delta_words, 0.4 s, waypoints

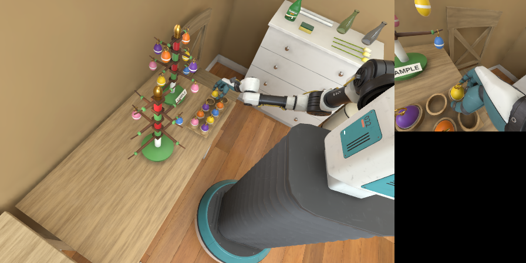R 249 860 797, -48 87 -13, -26 0 97, 31, tips 15 15 124, 15 79 125, 6 43 74, -10 40 66, -21 39 59. Base. Camera 904, 14 84 52, 99 -16 0

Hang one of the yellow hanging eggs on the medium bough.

R right 0 close 11t500508500i500492500m500500500r500500500l500500500 B500500500
